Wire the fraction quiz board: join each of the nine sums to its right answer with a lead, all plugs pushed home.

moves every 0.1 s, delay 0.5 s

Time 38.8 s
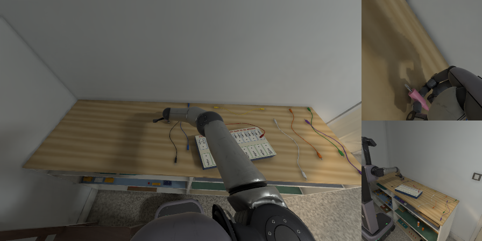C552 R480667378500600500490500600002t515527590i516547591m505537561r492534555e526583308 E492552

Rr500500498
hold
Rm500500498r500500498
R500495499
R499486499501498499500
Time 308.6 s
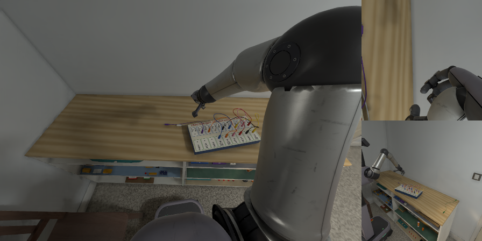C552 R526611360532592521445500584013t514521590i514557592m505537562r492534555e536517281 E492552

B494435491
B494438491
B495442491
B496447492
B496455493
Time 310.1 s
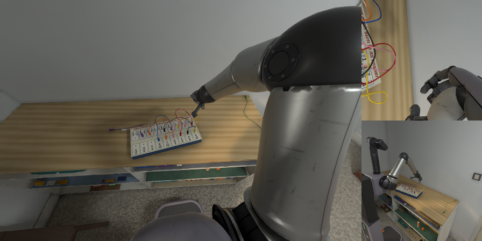C552 R525611360531593521445500584013t514521590i514557592m505537562r492534555e537517281 E492552

B500440492
B500437491
B500435490
B500434490
B500436491
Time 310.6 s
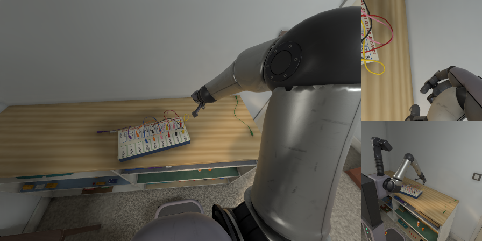C552 R526611360532593521445500584013t514521590i514557592m505537562r492534555e535517280 E492552

B500439491
B500444492
B500451493
B500459494
B501468495
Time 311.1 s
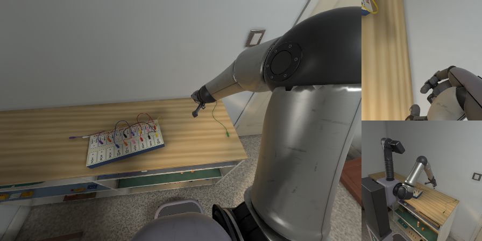C552 R525611360531593521445500584013t514521590i514557592m505537562r492534555e534517280 E492552

B501478497
B500489499
hold
hold
hold
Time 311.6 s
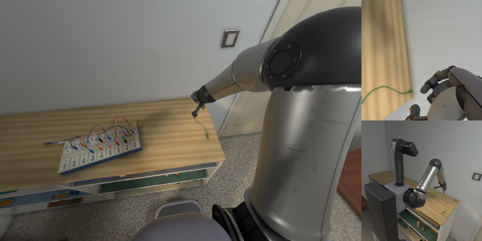C552 R525611360531593521445500584013t514521590i514557592m505537562r492534555e535517280 E492552

hold
R501501500500499500500
R501506498497495499500
R502514496493489499500
R506527493488481499500
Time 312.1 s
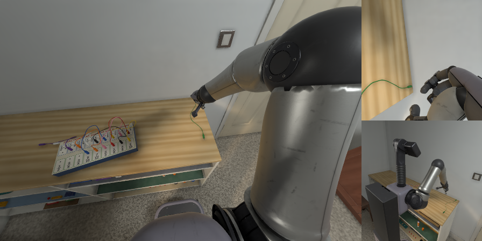C552 R525611360532593521445500584013t514521590i514557592m505537562r492534555e538517281 E492552

R510538491485474499500
R513547490483468502500
R515552488482464505500
R516555487483462509500e540549534
R517555486485461512500e538557532
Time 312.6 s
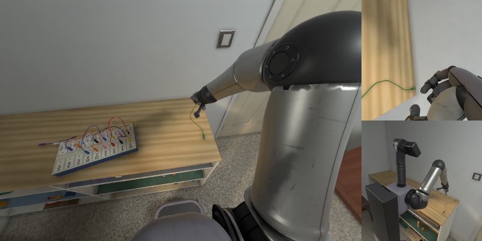C552 R526614359531593519439504579013t514521590i514557592m505537562r492534555e539518282 E492552

R516551487488463514500
R514544488491466514500
R512537490494474511500
R509530491497482507500
R505519494499490504500
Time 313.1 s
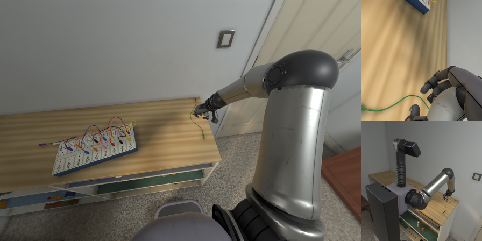C552 R531635354518598507409514538013t514521590i514557592m505537562r492534555e551531294 E492552

hold
hold
hold
hold
R500508496500501500500
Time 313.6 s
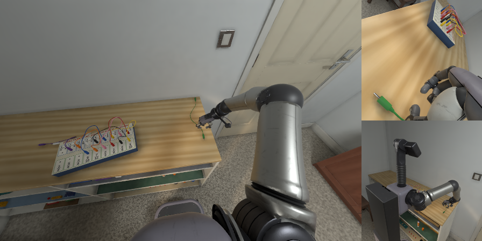C552 R536652350501600500400501497013t514521590i514557592m505537562r492534555e562553303 E492552

R501518494
R502529492
R503535492500501500500
R502533493
R501526496
R499516498
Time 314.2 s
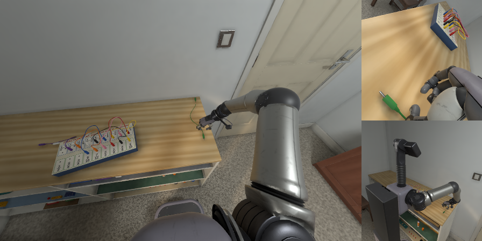C552 R536655349500600500400500495013t514521590i514557592m505537562r492534555e563556304 E492552

R499508499t500504500i500495500
R499503499t501505500i501495500
Ri501495500
Rt500503500i501495500
Ri501495500
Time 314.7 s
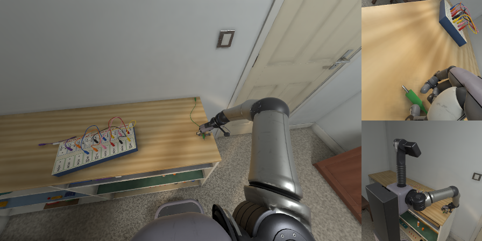C552 R537668347499600500400499496013t514521590i514557592m505537562r492534555e564566305 E492552

R500499499i500495500
R500497499t500502500i500495500
R500493499t500501498i500497498
R499489499t501509495i502492494m500500498r500500498
R499490499t502515491i503487490m500500497
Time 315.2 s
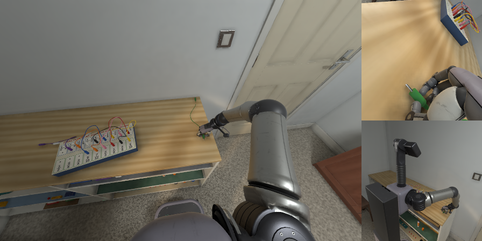C552 R537670347499600500400499496005t515526590i515551592m505537562r492534555e564568305 E492552

Rt502516492i503487491r500500497
Rt502516492i503485491m500500497
Rt502515493r500500498
Rm500500497r500500498
Rr500500498
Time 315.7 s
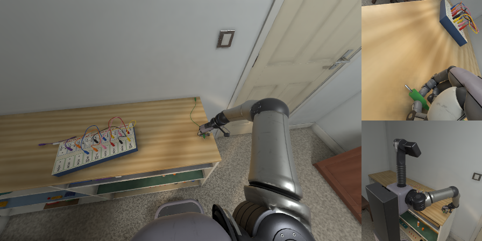C552 R537667347500600500400500496002t515527589i516547591m505537561r492534554e564566305 E492552

R499493499e496494501
R499483499500501499500m500500498r500500498e497485499
R498467501500502499500e499472495
R497451502500503498500e498459490
R496437505501504497500m500501498r500501499e496450486
R495428508503505496500e492444481
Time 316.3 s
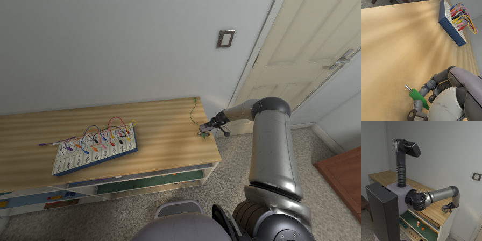C552 R537667347500600500400500496000t515529589i516547591m506537556r492534551e564565305 E492552

R493423512506506496500e490444477
R492421514508506496500e487446474
R491421516509506496500r500501499
R490421518510506496500
R489422520511507497500
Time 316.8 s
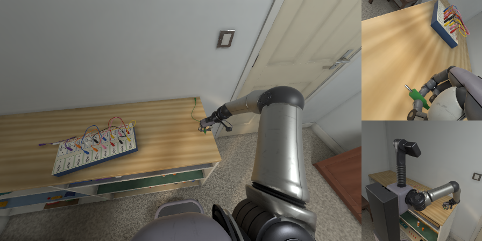C552 R537652348501600501400501499001t515529589i516547591m506537554r492534548e563553302 E492552

R488423522513507498500
R487425525514508499500
R486427529514508500500e480480482
R484431532514508500500
R483437533513508501500
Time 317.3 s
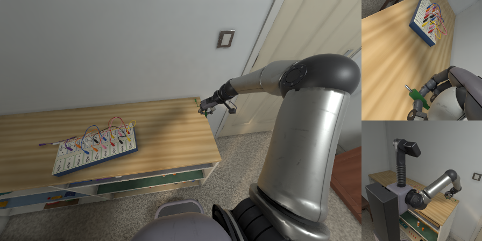C552 R534620355508599511401507508001t515529589i516547591m506538553r492536547e558530291 E492552

R484446530512507502500
R488459524510505502500
R492473516507504502500
R495486508
hold
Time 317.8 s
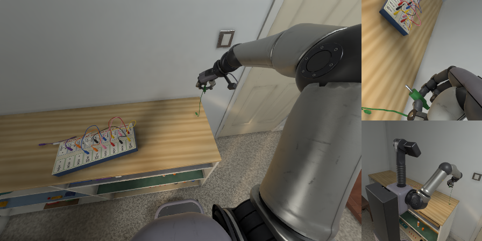C552 R529588367512595529402506521001t515529589i516547591m506538553r492536547e551520283 E492552

hold
R499498499
hold
hold
hold
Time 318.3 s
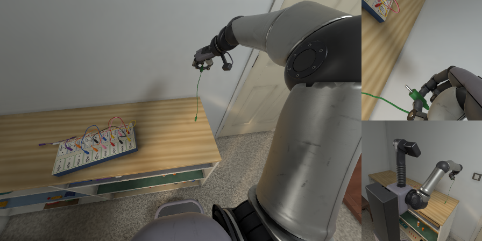C552 R525572377512591540404500529001t515529589i516547591m506538553r492536547e546519282 E492552

Ri503485489
hold
hold
hold
hold
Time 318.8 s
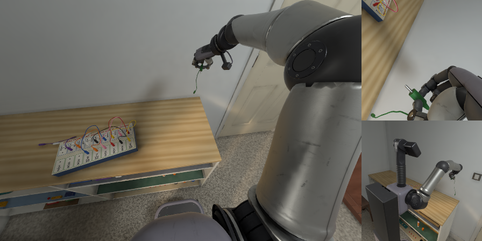C552 R524571377512591540404500529001t515529589i516547591m506538553r492536547e546519282 E492552

B500501500
B500507501
B499518503
B499529505
B499539507
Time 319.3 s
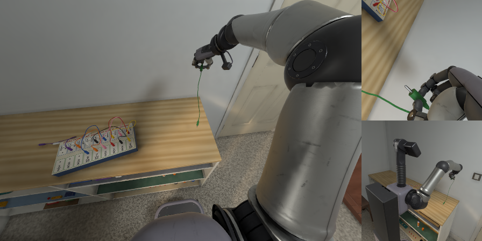C552 R524571377512591540404500529001t514529589i516547591m506538553r492536547e546519282 E492552

B499547509
B498554510
B498560511
B498564512
B498565512
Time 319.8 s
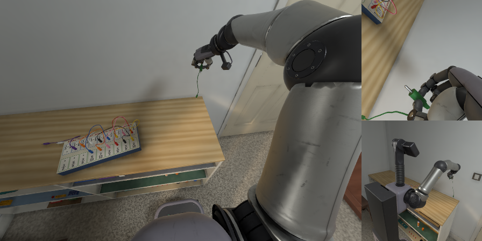C552 R524572377512591540404499529001t514529589i516547591m506538553r492536547e544519282 E492552

B498565512
B498564512
B498560511
B498555510
B498548509
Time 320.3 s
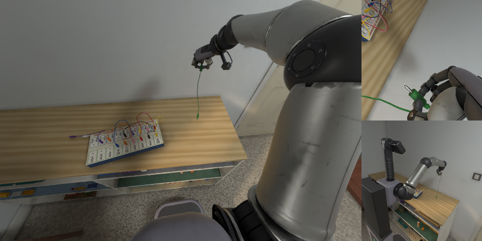C552 R524571377512591540404500529001t514529589i516547591m506538553r492536547e546519282 E492552

B499539507
B500529505
B500518503
B500508502
B500506501
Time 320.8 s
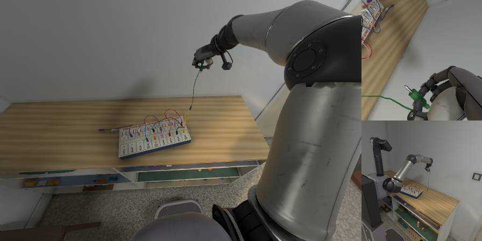C552 R525571377512591540404500529001t514529589i516547591m506538553r492536547e547519282 E492552

B501513502
B502525505
B503536507
B504545508
B504552509
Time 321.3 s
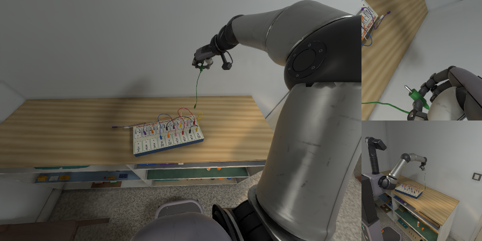C552 R525571377512591540404500529001t514529589i516547591m506538553r492536547e547519282 E492552

B504558511
B505562512
B505564512
B505565512
Rt503515493i503484488 B505565512
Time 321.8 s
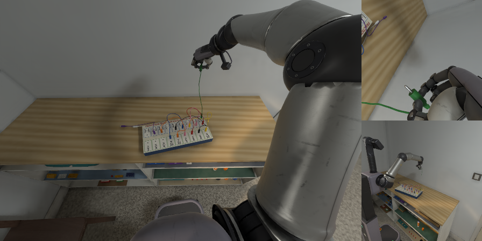C552 R524571377512591540404500529001t514529589i516547591m506538553r492536547e546519282 E492552

B505562512
B504556511
B503549510
B503542508
B503533506
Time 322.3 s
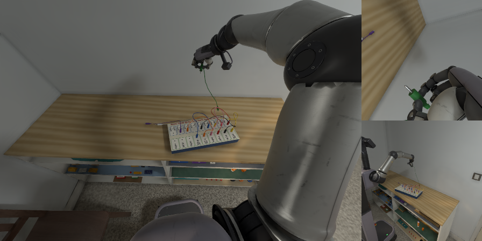C552 R524571377512591540404500529001t514529589i516547591m506538553r492536547e546519282 E492552

B502523504
B501512502
hold
hold
hold
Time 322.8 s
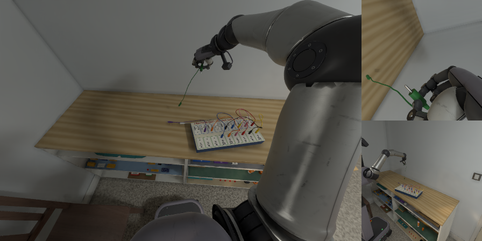C552 R525571377512591540404500529001t515529590i516546591m506538553r492536547e547519282 E492552

hold
hold
hold
hold
hold
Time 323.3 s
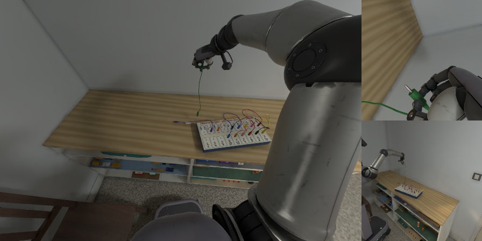C552 R524571377512591540404500529001t515529590i516546591m506538553r492536547e546519282 E492552

hold
hold
hold
hold
hold
